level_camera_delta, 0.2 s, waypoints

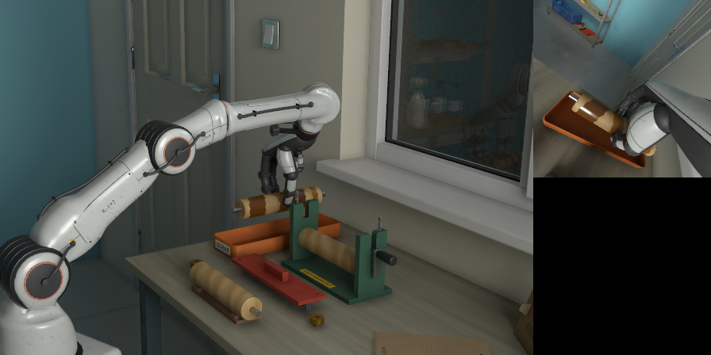R 38 597 1948, 1 100 0, -52 0 86, 42, tips 22 35 176, 33 98 178, 9 98 178, -15 61 80, -31 59 72. Base. Camera 1485, 0 27 96, 100 -1 0

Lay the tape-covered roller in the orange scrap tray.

R495523508500495501486t503536489i498482495m499481493r500500500l501499501 B500500500
